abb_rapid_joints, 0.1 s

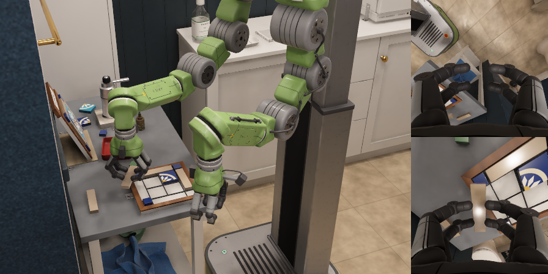R joints -29 14 40 46 137 124 16, 526 47 53, 0 0 -100, -86 50 -1, 18, tips 18 -18 130, 18 16 130, -18 17 130, -18 -18 131. L joints 30 -24 71 71 105 165 -54, 396 380 138, 0 -1 -100, 63 78 -1, 30, tips 18 23 130, 18 -23 130, -18 -23 131, -18 23 130. Torso joints 735. Base. Camera 771 1377 1049, -29 -79 -54, -94 35 -1
T_ROB_R: MoveAbsJ [-28.9,14.4,39.6,45.7,136.6,123.7,15.9], vmax, fine, tool0;
T_ROB_R: g_MoveTo 18.3;
T_ROB_R: Set_thumb [18.4,-17.9,129.8];
T_ROB_R: Set_index [18.4,16.4,129.9];
T_ROB_R: Set_middle [-18.4,16.6,130.3];
T_ROB_R: Set_ring [-18.4,-17.5,130.7];
T_ROB_L: MoveAbsJ [30.2,-24.3,71.1,71.2,105.2,164.9,-54.4], vmax, fine, tool0;
T_ROB_L: g_MoveTo 29.7;
T_ROB_L: Set_thumb [18.4,22.7,130.5];
T_ROB_L: Set_index [18.4,-23.0,130.4];
T_ROB_L: Set_middle [-18.4,-23.1,130.6];
T_ROB_L: Set_ring [-18.4,22.7,130.4];
Set_torso [735.5];
Set_base [0.0,0.0,0.0];

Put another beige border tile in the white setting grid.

T_ROB_R: MoveAbsJ [-31.9,11.7,42.2,45.2,137.3,122.6,-1.7], vmax, fine, tool0;
T_ROB_R: g_MoveTo 3.5;
T_ROB_R: Set_thumb [18.4,-8.4,124.3];
T_ROB_R: Set_index [18.4,0.9,120.9];
T_ROB_R: Set_middle [-18.4,-0.9,120.3];
T_ROB_R: Set_ring [-18.4,1.0,119.7];
T_ROB_L: MoveAbsJ [30.2,-24.2,71.0,71.2,105.2,164.9,-54.3], vmax, fine, tool0;
T_ROB_L: g_MoveTo 29.4;
T_ROB_L: Set_index [18.4,-23.2,130.8];
T_ROB_L: Set_middle [-18.4,-22.6,130.6];
T_ROB_L: Set_ring [-18.4,22.2,130.6];
Set_base [0.1,0.1,0.0];
